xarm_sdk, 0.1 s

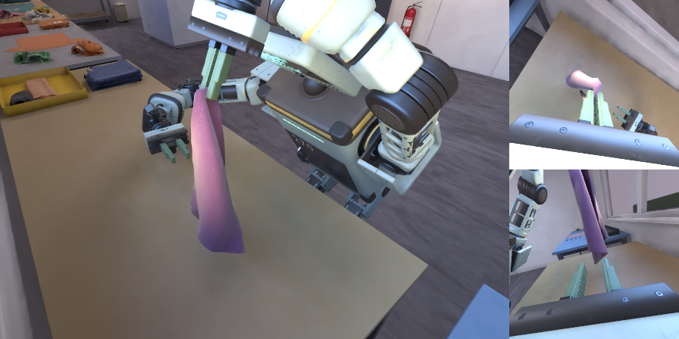R 533 -99 187, 7 100 -4, 100 -7 1, 29. L 539 115 441, 42 0 -91, 30 -94 15, 4. Base. Camera 750 516 626, -48 -63 -61, -80 60 0
right.set_servo_cartesian([532.7, -99.4, 187.0, 166.1, -87.7, 99.9])
right.set_gripper_position(222)
left.set_servo_cartesian([538.8, 115.5, 440.6, 170.9, -23.4, 21.5])
left.set_gripper_position(34)
base.move(0.0, 0.0, 0.0)

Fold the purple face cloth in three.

right.set_servo_cartesian([539.7, -91.4, 187.4, 164.9, -88.4, 102.5])
left.set_servo_cartesian([538.8, 115.5, 440.8, 170.9, -23.4, 21.6])
left.set_gripper_position(21)
base.move(0.0, -0.1, 0.0)
